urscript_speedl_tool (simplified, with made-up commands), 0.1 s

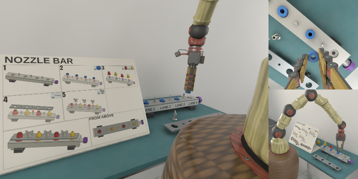R 294 157 713, -1 100 0, 36 1 93, 26. Base. Camera 289, 1 25 97, 100 -6 0

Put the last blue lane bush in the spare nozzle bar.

speedl(in_tool([-0.052, 0.194, 0.061, 0.03, -0.02, -0.30]), a=5)
rq_move(223)
set_base([0.000, 0.000, 0.00])
